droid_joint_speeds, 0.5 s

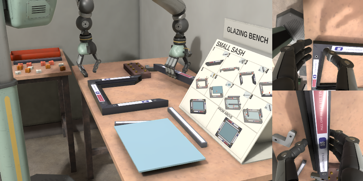R joints 86 33 -115 56 -66 12 -52, 635 -351 67, -2 0 -100, -98 21 2, 49, tips 0 -35 144, 23 32 147, 0 32 146, -23 32 147. L joints 89 -2 -115 114 -68 -13 -1, 327 -43 82, 5 -1 -100, 91 -42 5, 30, tips 0 24 145, 23 -23 147, 0 -24 146, -23 -23 146. Torso joints 807. Base. Camera -522 -1335 548, 62 70 -35, 74 -67 -1

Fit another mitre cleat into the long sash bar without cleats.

[0.23, 0.05, -0.27, 0.71, 0.18, -0.10, -0.83, 0.73, 0.000, 0.000, 0.000, 0.000, 0.000, 0.000, 0.000, 0.000, 0.000, 0.000, 0.000, 0.000, 0.01, 0.03, 0.02, -0.02, 0.00, 0.09, -0.05, 0.76, 0.000, 0.000, 0.000, 0.000, 0.000, 0.000, 0.000, 0.000, 0.000, 0.000, 0.000, 0.000, -0.005, 0.000, 0.000, 0.000]
